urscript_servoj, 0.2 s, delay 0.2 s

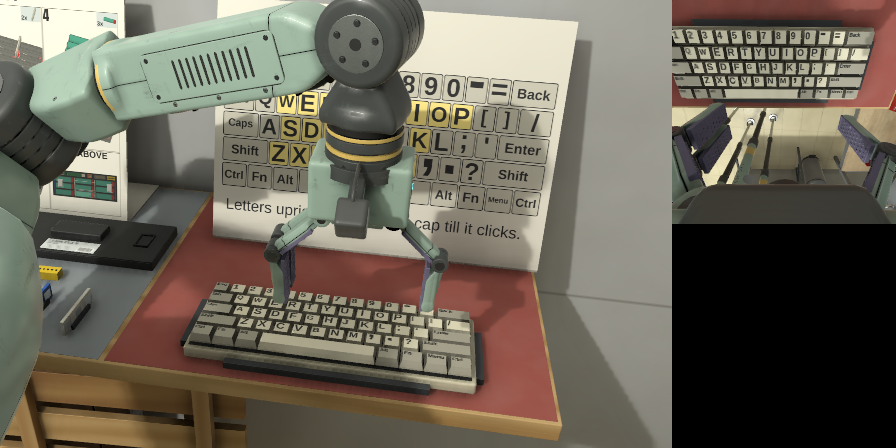R joints 3 119 64 99 56 107 77, 418 -368 97, 0 0 -100, -20 -98 0, 120. Torso joints 619. Camera -89 -306 474, 86 -7 -50, -6 -100 4
servoj([0.0515, 2.0795, 1.1239, 1.7333, 0.9707, 1.8670, 1.3525])
rq_move(0)
set_torso([0.619])

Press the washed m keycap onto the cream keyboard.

halt
